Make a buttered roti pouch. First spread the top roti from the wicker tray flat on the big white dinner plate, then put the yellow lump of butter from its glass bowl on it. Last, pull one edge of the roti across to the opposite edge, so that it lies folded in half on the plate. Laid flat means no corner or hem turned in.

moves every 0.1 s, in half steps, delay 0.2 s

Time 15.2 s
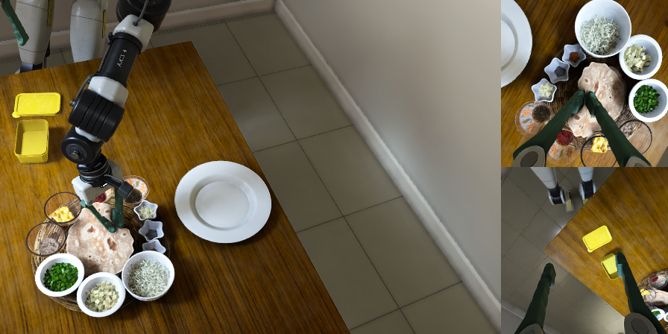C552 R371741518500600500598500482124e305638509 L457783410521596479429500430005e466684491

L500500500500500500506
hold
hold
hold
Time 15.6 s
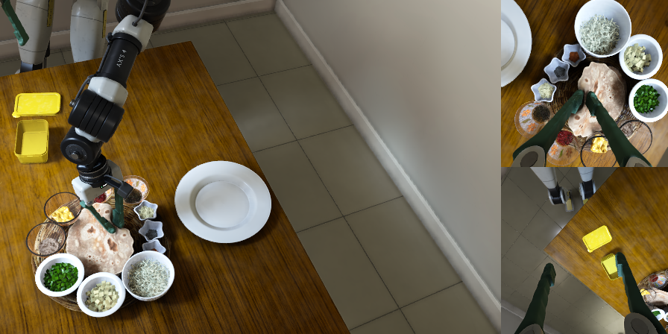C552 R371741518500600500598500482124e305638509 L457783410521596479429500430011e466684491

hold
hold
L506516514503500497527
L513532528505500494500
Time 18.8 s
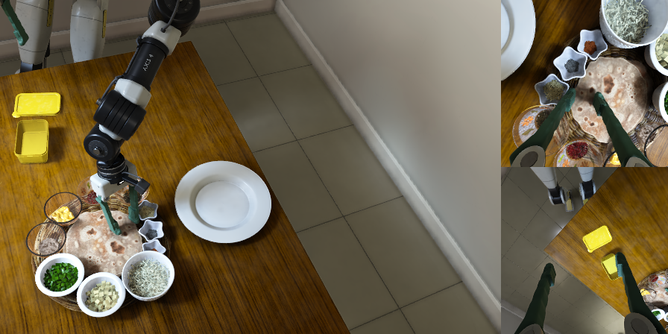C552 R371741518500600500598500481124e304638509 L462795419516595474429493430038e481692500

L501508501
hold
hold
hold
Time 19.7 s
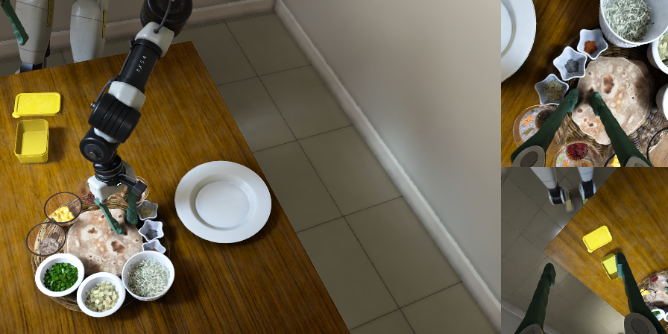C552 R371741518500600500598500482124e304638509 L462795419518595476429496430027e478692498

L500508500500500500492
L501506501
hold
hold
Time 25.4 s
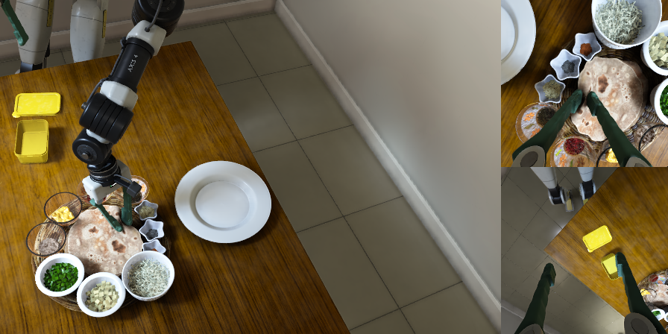C552 R371741518500600500598500482124e304638509 L460792417520596479428500430011e474689495

L497490497
L496482496
hold
L501496501
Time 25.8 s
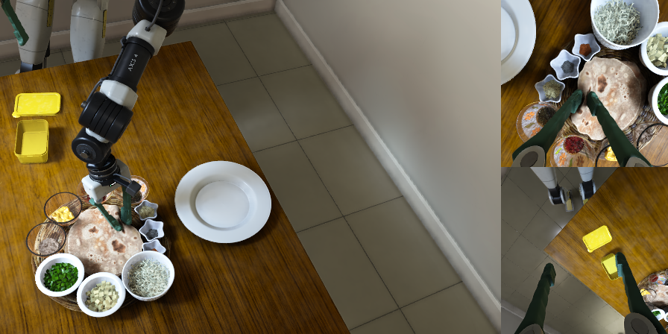C552 R371741518500600500598500482124e304638509 L460790417520596478429499430011e474688495

hold
hold
hold
L500500500501500499494
L500500500501500499494
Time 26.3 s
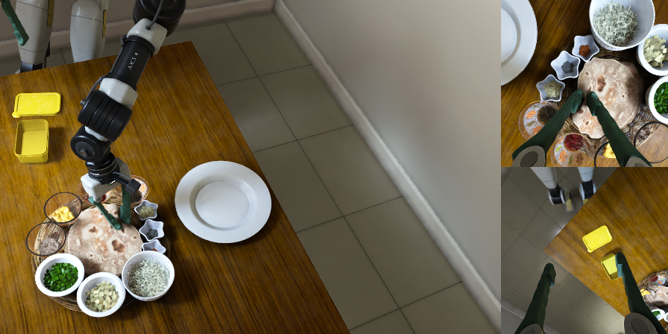C552 R371741518500600500598500482124e304638509 L460789417520596479429499430011e474688495

L500500500500500500494
hold
hold
hold
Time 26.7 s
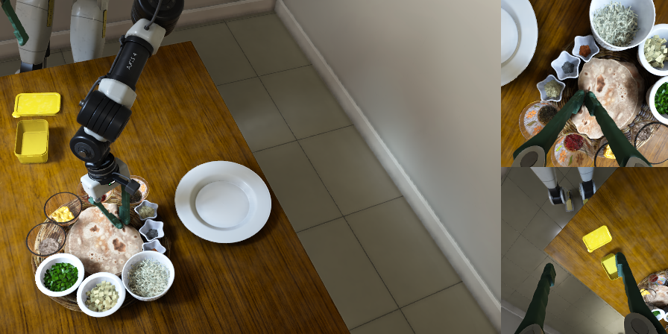C552 R371741518500600500598500482124e304638509 L460789417521596479429500430003e474688495

hold
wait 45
L493484493
L485466487
L480452480
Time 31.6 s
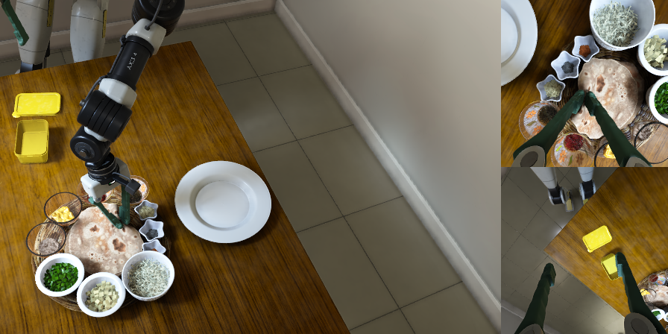C552 R371741518500600500598500482124e304638509 L460789417521596479429500430003e474687494

L479450481
L481454483
L487466488
L494482492
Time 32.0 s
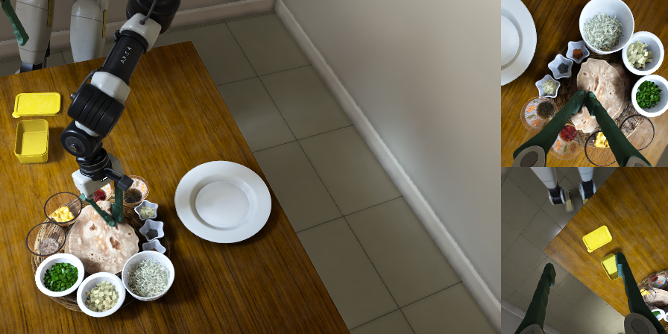C552 R371741518500600500598500482124e304638509 L456779413520596479428500430003e470682491

L499494499
hold
L500500500
L499496499
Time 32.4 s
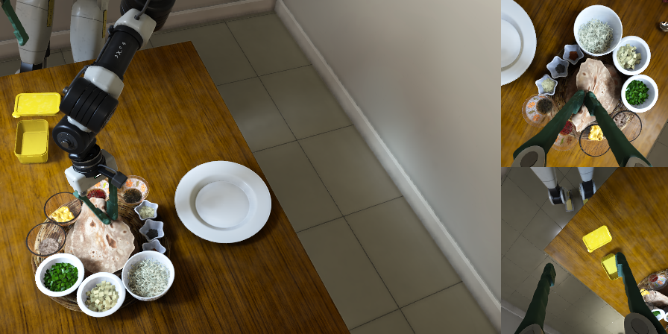C552 R371741518500600500598500482124e304638509 L454775411520596479429500430003e469681490

L496476496
L494450492
L491428489
L491418489499500499500
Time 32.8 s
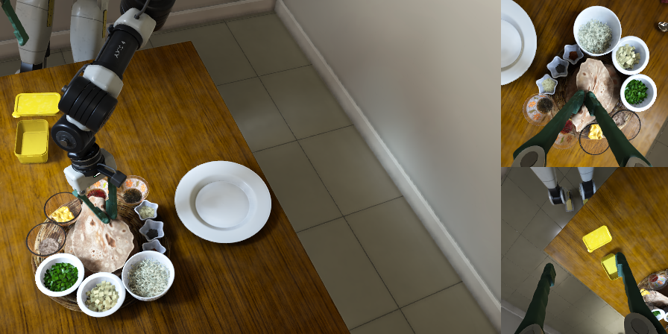C552 R371741518500600500598500482124e304638509 L454772411520596479428500430003e470678489

L498412490
L514418494500502497500e515450492
L550442501498504496500e550456504
L584470511496506496500e583464518
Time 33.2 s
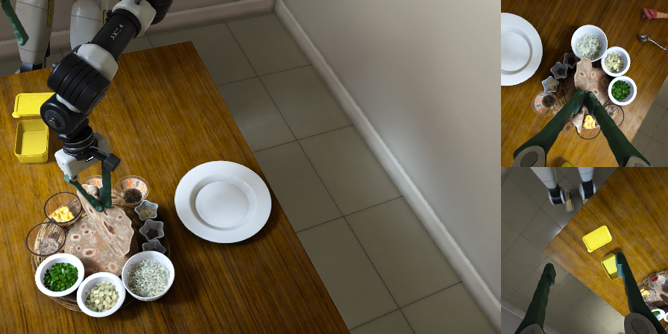C552 R371741518500600500598500482124e304638509 L453756409521595478428499430003e470672488

L603498520496506496500e597474530
L605512521496506496500e593476537
L596528524496506496500e582492541
L586536523496506496500
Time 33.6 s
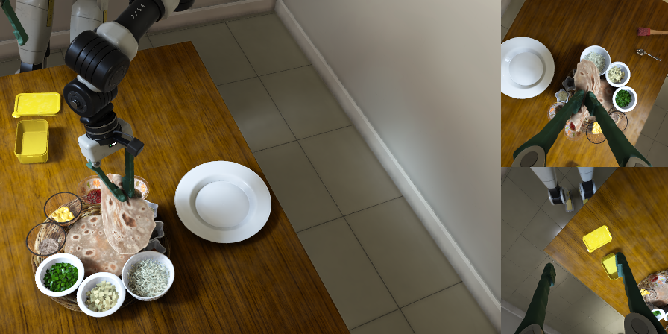C552 R371741518500600500598500481124e304638509 L468748411523594474426500433003e486663491

L574550531497504497500
L566556537499502499500
L562558542
L559556545
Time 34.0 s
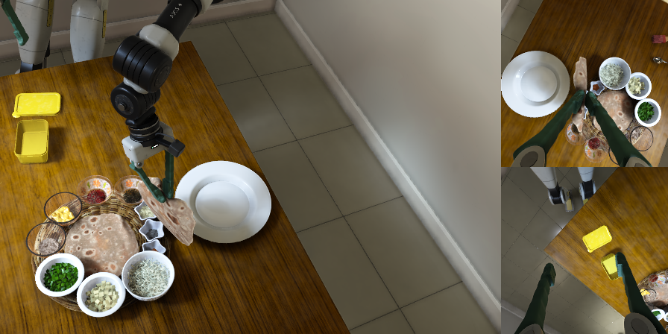C552 R371741518500600500598500482124e304638509 L489758418525592470423500436003e505666502

L558552549
L561550552
L562552550
L562550550
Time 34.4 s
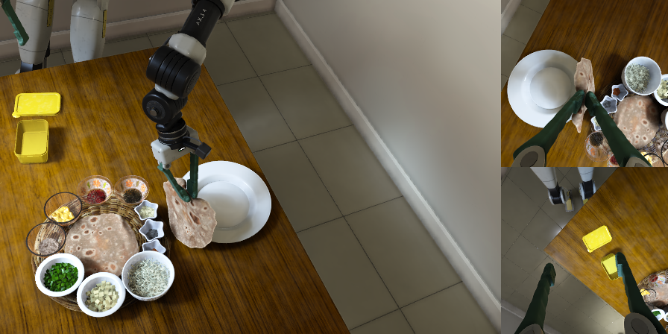C552 R371741518500600500598500482124e304638509 L501768426525592470423500436003e512668510

L560548550
L558546549
L551540542
L545534537
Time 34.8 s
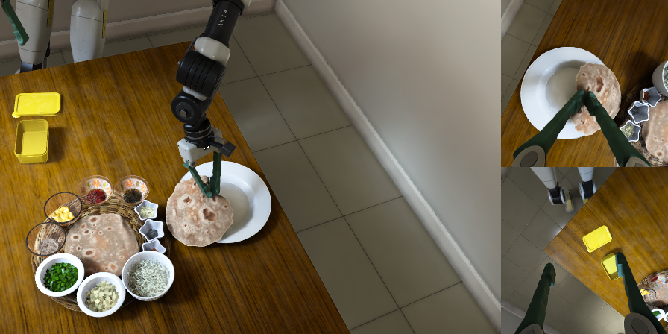C552 R371741518500600500598500482124e304638509 L516781439525592470423500436003e523671522

L539528532
L533522526500500500540
L519512514500500500540
L506502505500500500540
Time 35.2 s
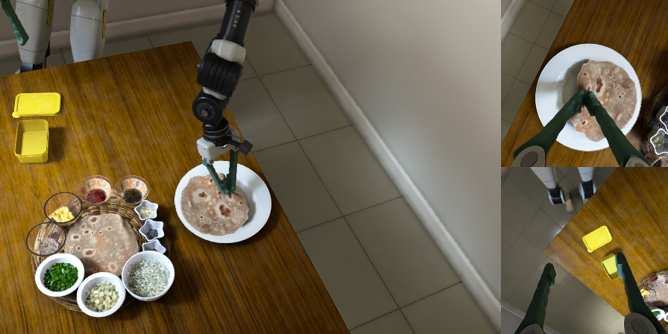C552 R371741518500600500598500482124e304638509 L525787446525592470423500436003e526671526

L500500500500500500540
L499500499500500500540
L499500499500500500528
hold
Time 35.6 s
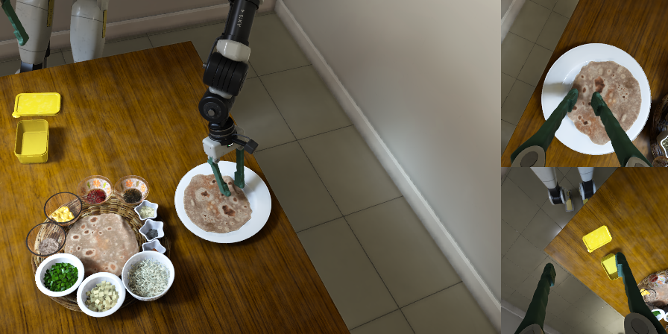C552 R371741518500600500598500482124e305638509 L527789448525592470423500436043e527671528

hold
hold
hold
L484484497499502499474
L467466492
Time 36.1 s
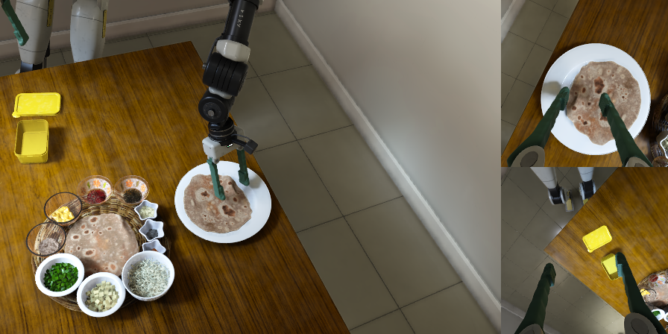C552 R371741518500600500598500482124e304638509 L527789448525592470423500436064e527671528

L450450487499502499500
L432442483499504499500
L419452479499506499500
L409466476497506497500
